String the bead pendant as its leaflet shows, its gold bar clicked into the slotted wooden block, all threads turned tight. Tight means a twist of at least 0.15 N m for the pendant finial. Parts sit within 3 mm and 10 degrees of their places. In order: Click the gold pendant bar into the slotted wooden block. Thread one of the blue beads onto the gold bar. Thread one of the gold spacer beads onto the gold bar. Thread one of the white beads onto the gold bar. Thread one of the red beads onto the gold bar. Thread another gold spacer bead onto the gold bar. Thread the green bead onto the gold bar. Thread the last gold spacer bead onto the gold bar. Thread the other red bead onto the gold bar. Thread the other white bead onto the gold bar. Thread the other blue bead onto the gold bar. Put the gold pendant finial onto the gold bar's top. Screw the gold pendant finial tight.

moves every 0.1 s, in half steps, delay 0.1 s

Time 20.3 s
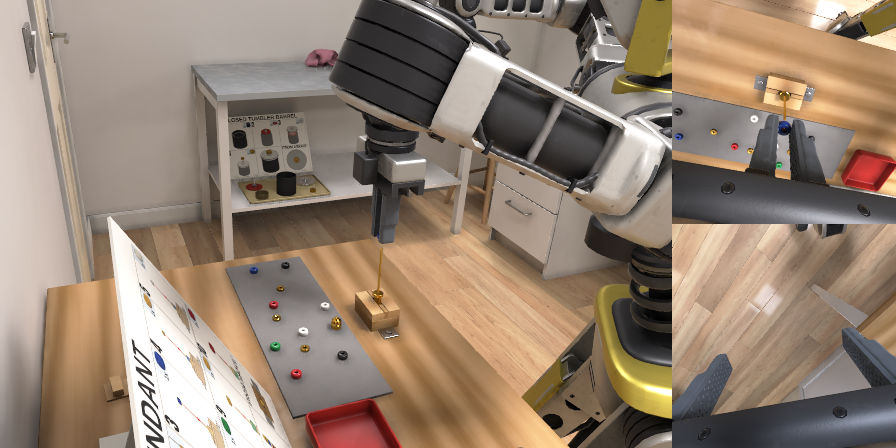C525 R555576526500600500474500404110e624526548 L519593432499600500538500407013e512520362

L500514500
L500514500
L500526500
L500542500
L498562501
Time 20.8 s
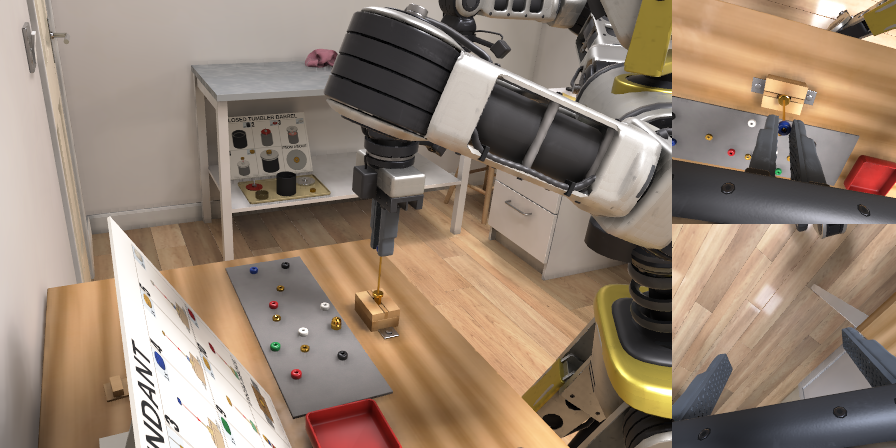C525 R555576526500600500474500404110e624526548 L519598431499600500538500407013e510523363

L500574500e488530518
L499564498
L499542498
L499520498
hold
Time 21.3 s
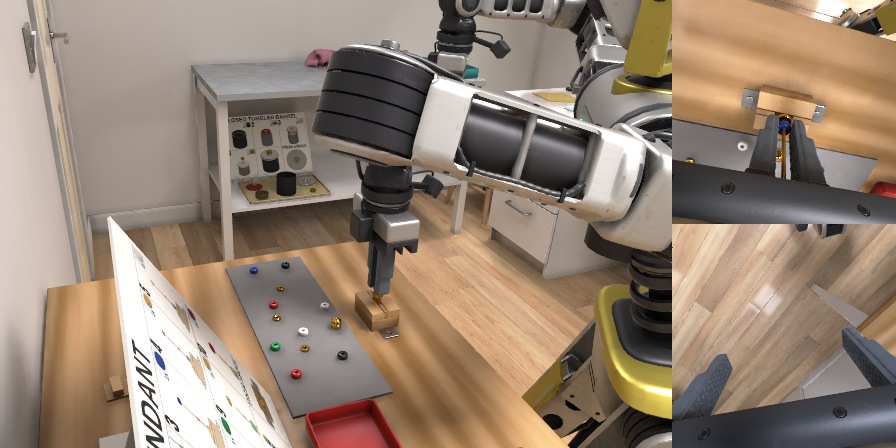C525 R555576526500600500474500404110e624526548 L519613431499600500538500407013e508529366

hold
L500500500
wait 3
L500500500500500500510
hold
hold
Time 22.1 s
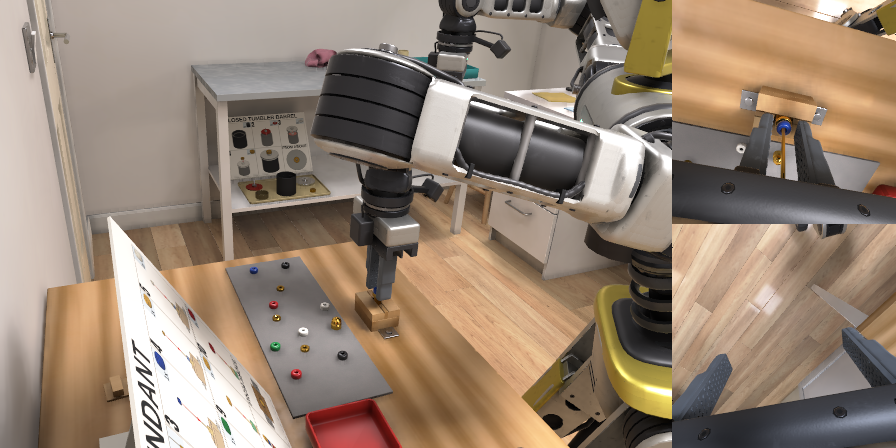C525 R555576526500600500474500404110e624526548 L519613431499600500538500408023e508529366

hold
L495496497
L483484492
L469472486
L452466472
L442476458
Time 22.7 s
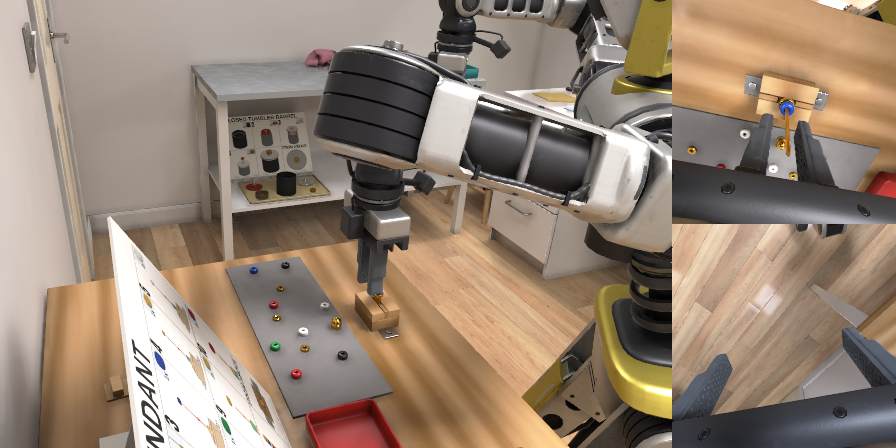C525 R555576526500600500474500404110e624526548 L513608428499600500538500407023e509528361

L439504447
L443530437
L444540437e508522454
L450536443e507520467
L461528459e505516476
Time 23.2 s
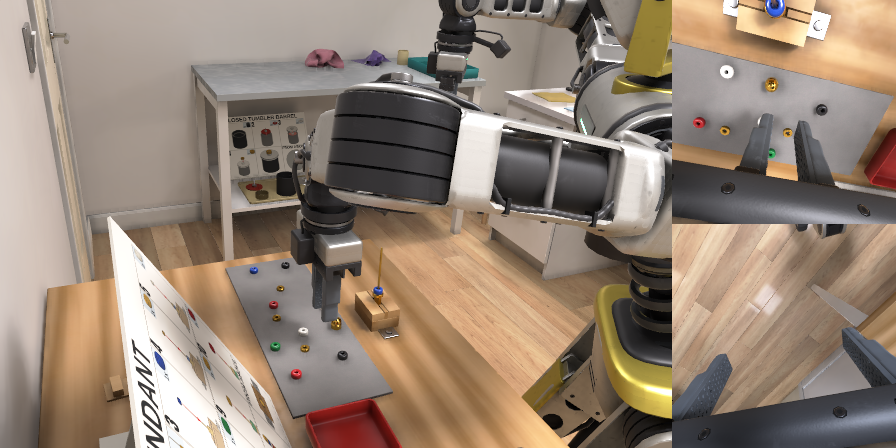C525 R555576526500600500474500404110e624526548 L497614413499600500538500407023e511532347

L476520476
L489510491498500501500
hold
hold
hold
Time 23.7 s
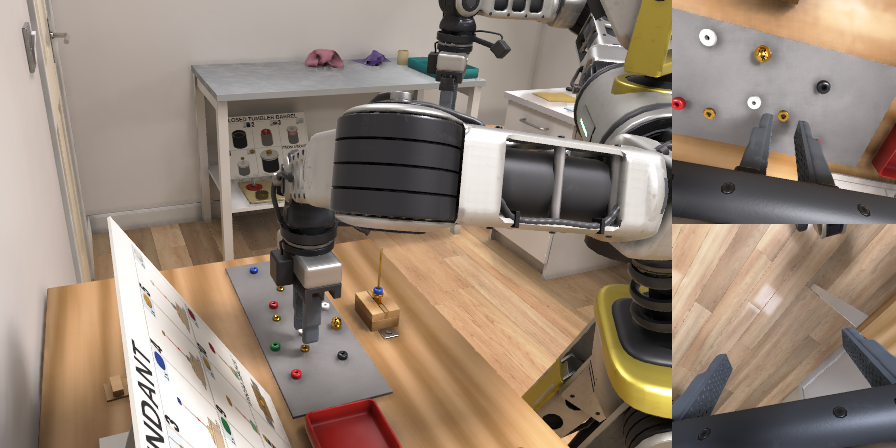C525 R555576526500600500474500404110e624526548 L494617410499600499538499408023e511534346

L500512500
L498524501
L498530501
L500526500
L500516500
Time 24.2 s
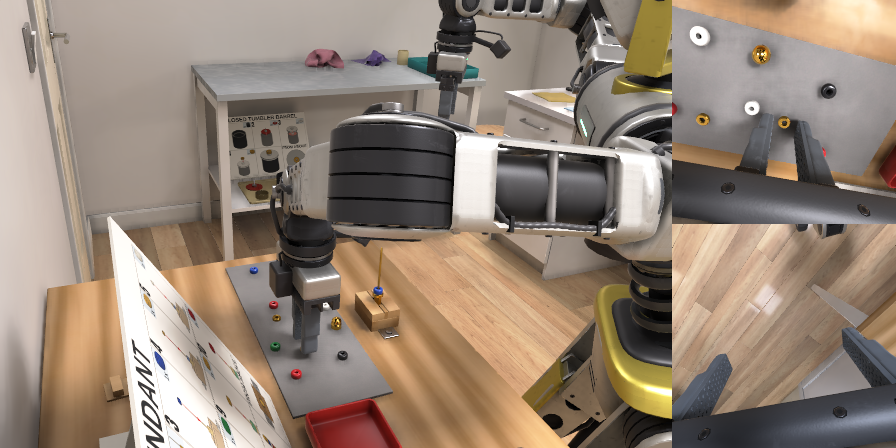C525 R555576526500600500474500404110e624526548 L494622410499600499538499408023e510537347

L500506500
hold
L500500500500500500477
hold
hold
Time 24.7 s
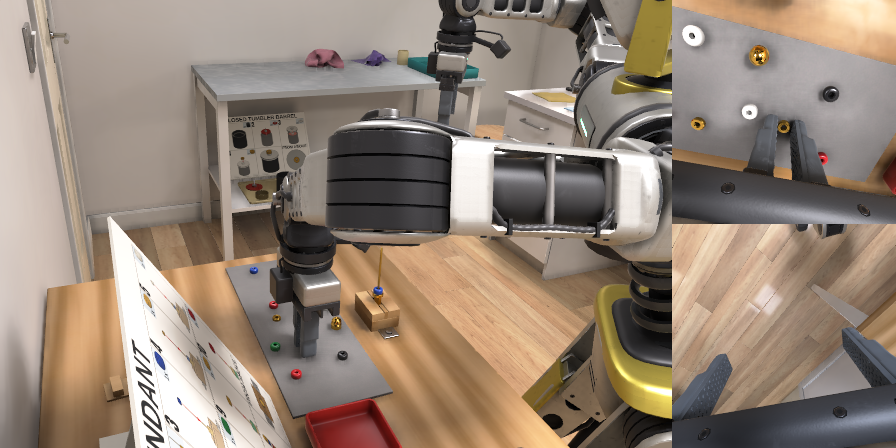C525 R555576526500600500474500404110e624526548 L494623410499600499538499408011e510537347

hold
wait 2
L500480500
L502458501
L511436509
L522422519e510458499
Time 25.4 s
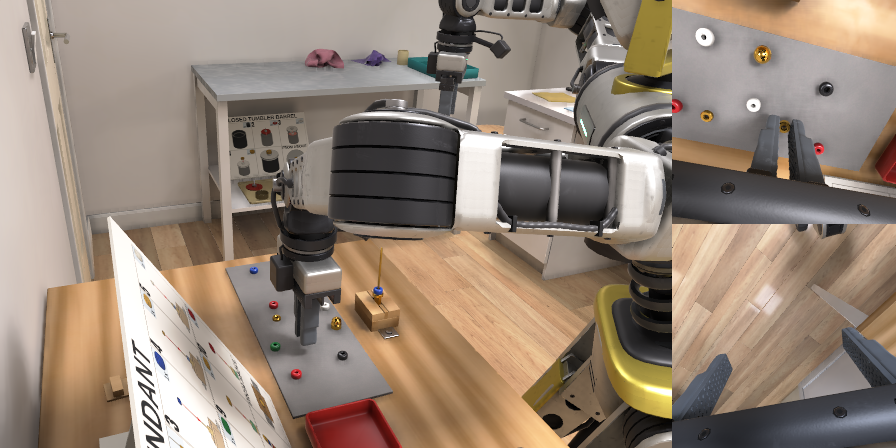C525 R555576526500600500474500404110e624526548 L495615411499600499538500408011e511534346

L536422531e508454512
L550434544e503458524
L559444552e498464538
L562450555e498466544
L562454555e499468548
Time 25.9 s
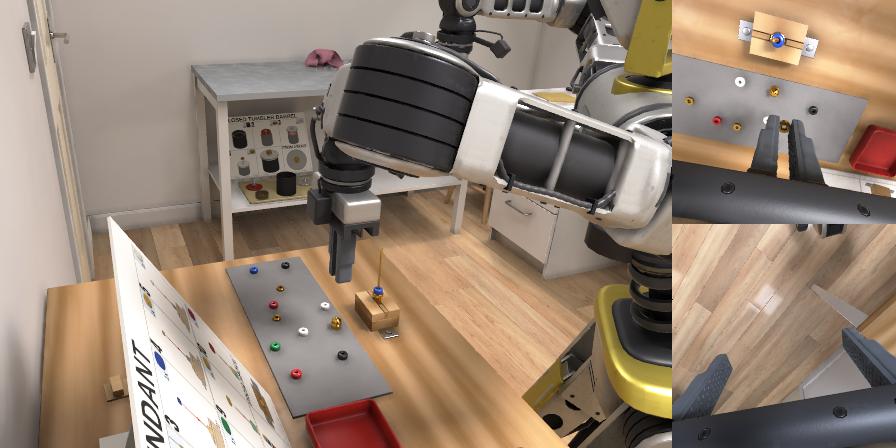C525 R555576526500600500474500404110e624526548 L508597422499600499538499407011e512523353

L559458554e501468548
L548466543
L533476528
L516488514
hold
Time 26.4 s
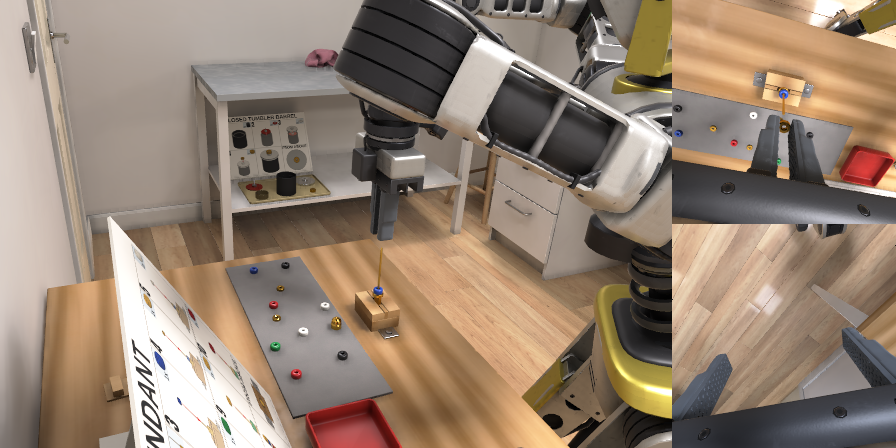C525 R555576526500600500474500404110e624526548 L519590432499600499538499407011e513517363

hold
hold
hold
L499514498
L499526498
L499524498
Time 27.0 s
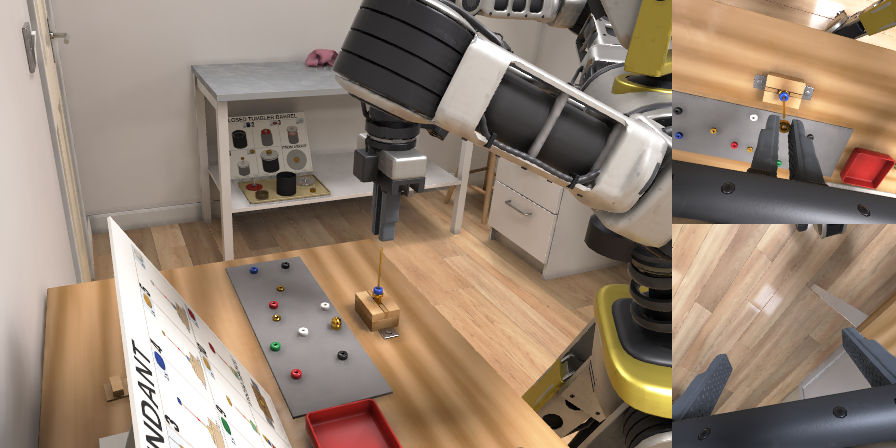C525 R555576526500600500474500404110e624526548 L519592431499600499538499408011e512518363

L500518500
L498514501
L500514500
L500524500
L500538500
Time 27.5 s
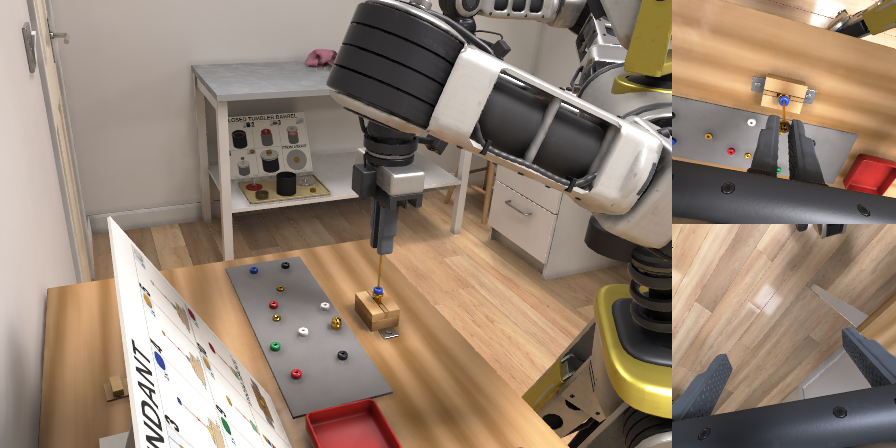C525 R555576526500600500474500404110e624526548 L519597431499600499538499408011e511521364

L500554500
L500564500e489526513
L500556500e491522513
L498538501e494516508
L498518499
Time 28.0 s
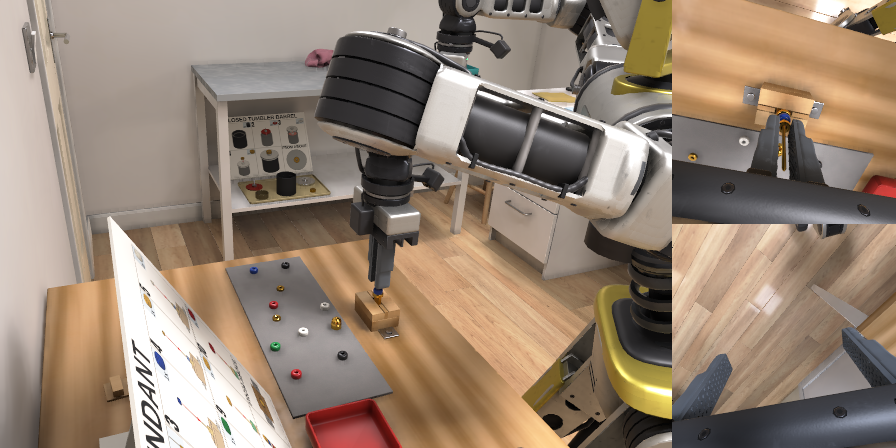C525 R555576526500600500474500404110e624526548 L519611431499600499538499407011e509527367

hold
L499502498
hold
L500500500
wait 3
L500500500500500500512
hold
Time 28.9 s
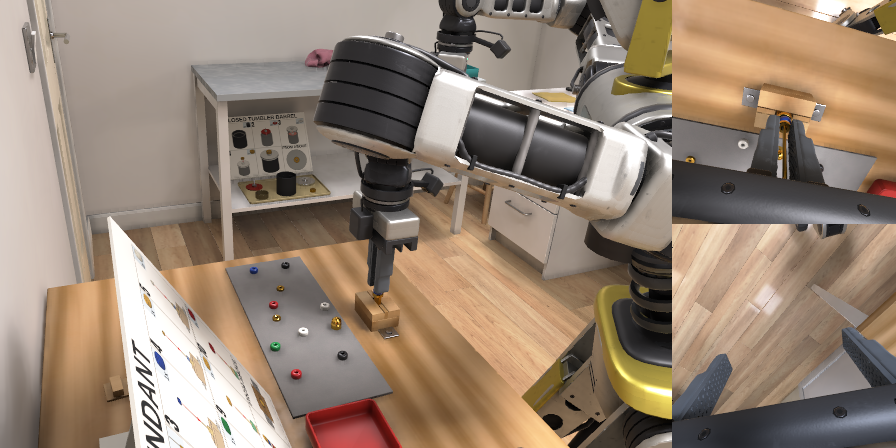C525 R555576526500600500474500404110e624526548 L519611431499600499538499408019e509527367

hold
hold
L498500499
L483494492
L463490486
L442504500
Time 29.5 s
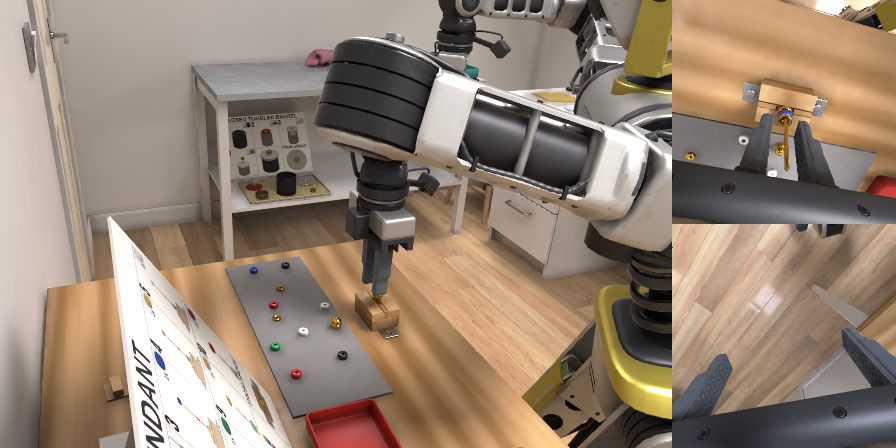C525 R555576526500600500474500404110e624526548 L513610430499600499538500408023e509527364

L427526521
L433534528500500500500
L447530519
L469518509
hold
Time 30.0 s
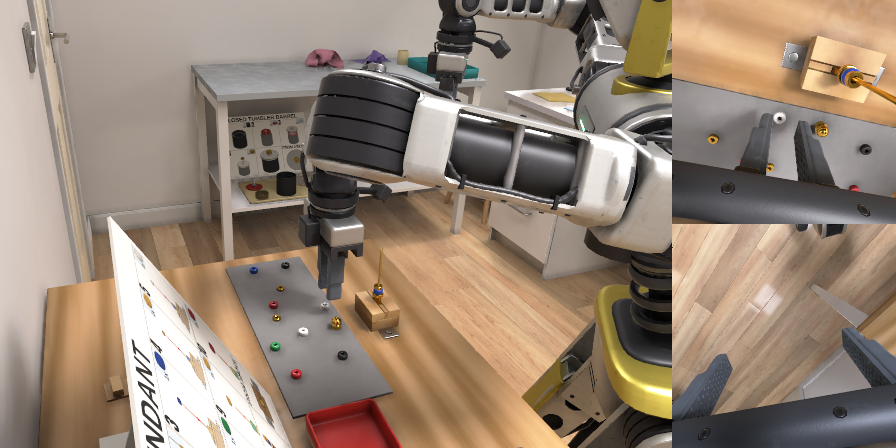C525 R555576526500600500474500404110e624526548 L500617435500600499538499408023e507534369

hold
hold
L500514500e500500506
L500528500
L501532502
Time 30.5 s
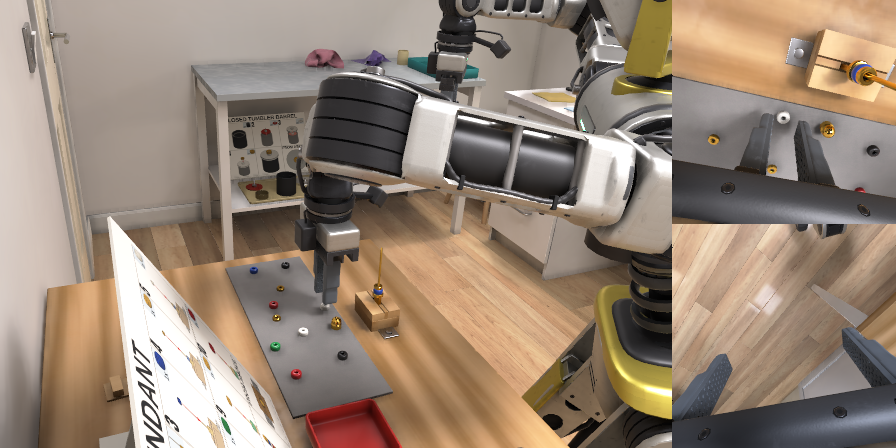C525 R555576526500600500474500404110e624526548 L500620435499600499538500408023e506535370

L501526502
L500516500
hold
hold
L500500500500500500477
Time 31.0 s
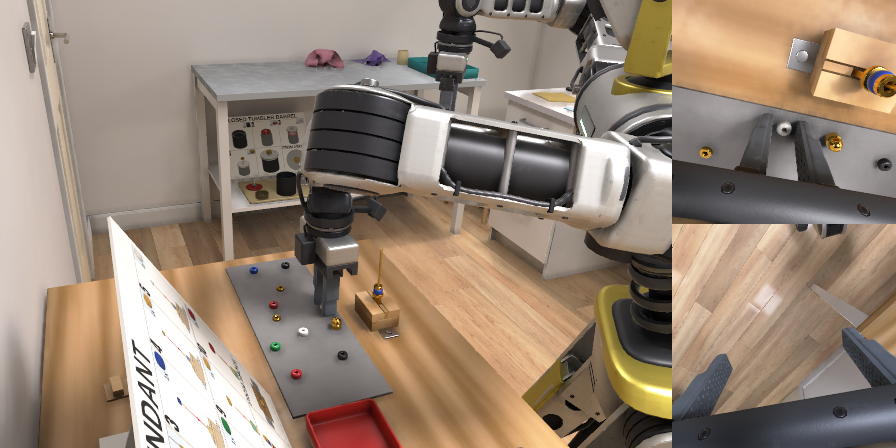C525 R555576526500600500474500404110e624526548 L500623435499600499538500408023e506537370

hold
hold
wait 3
L502478499
L504454499
L510428499
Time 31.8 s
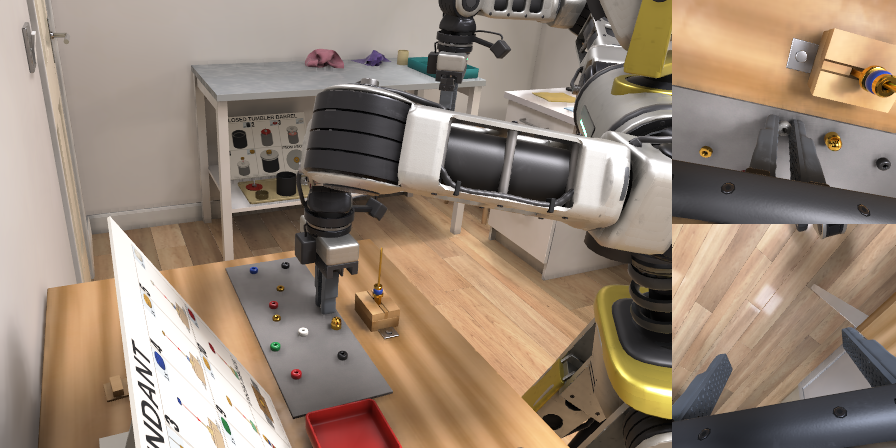C525 R555576526500600500474500404110e624526548 L500620435499600499538500408013e507535369

L522412498e514448484
L528404496e518442482
L536406494e520446482
L550418492
L562434491
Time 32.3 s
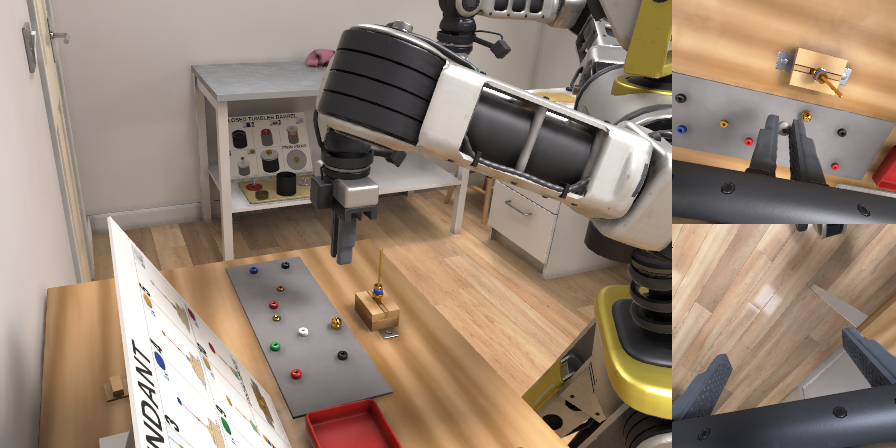C525 R555576526500600500474500404110e624526548 L508597434499600500538500408013e511521364

L560462491
L548488493
L526500495
hold
hold
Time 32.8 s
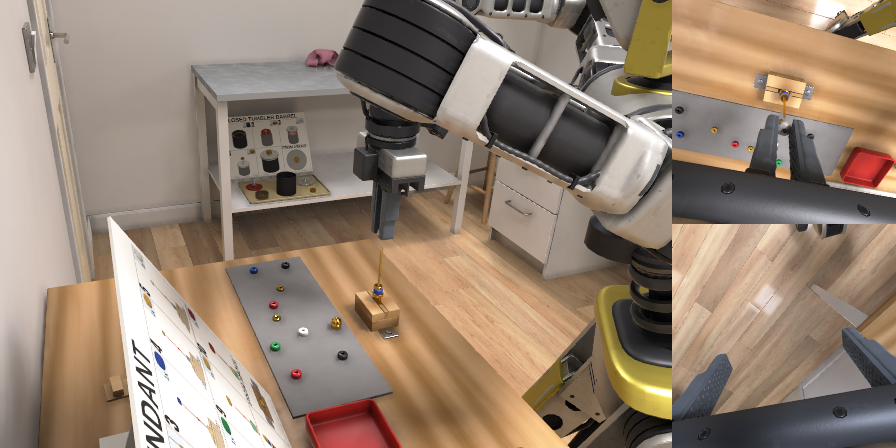C525 R555576526500600500474500404110e624526548 L519590432499600499538500408013e513517362

hold
L498514501
L498526501
L500526500
L500518500
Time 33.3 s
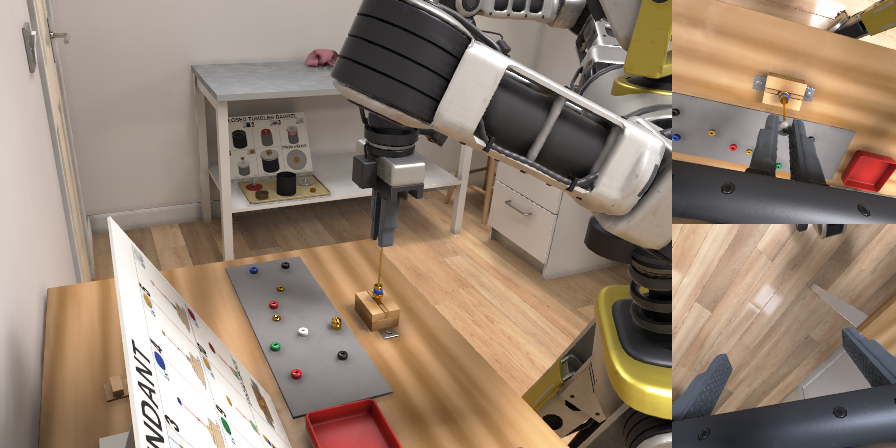C525 R555576526500600500474500404110e624526548 L519594432499600499538499408013e512519363

L500512500
L500514500
L500522500
L500534500e494510508
L500552500e491516511
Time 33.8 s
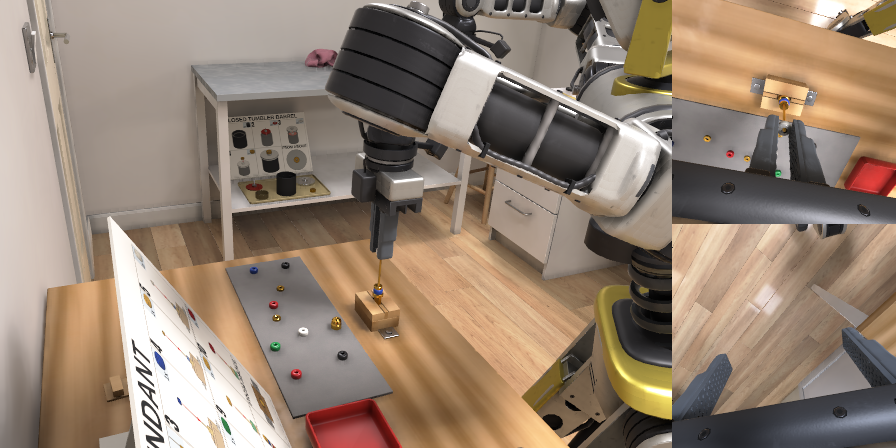C525 R555576526500600500474500404110e624526548 L519600432499600499538500408013e511522364

L499562498
L499552498
L500532500
L500516500
hold
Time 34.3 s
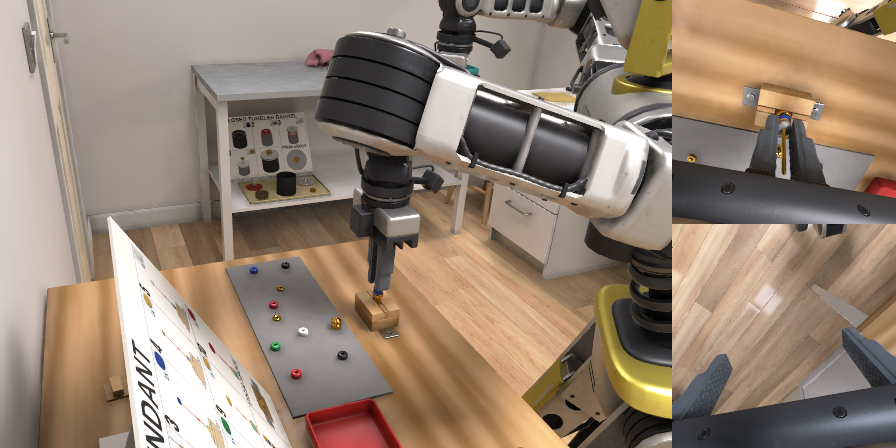C525 R555576526500600500474500404110e624526548 L519610431499600499538500408013e509526367

hold
L500500500
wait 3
L500500500500500500511
hold
hold
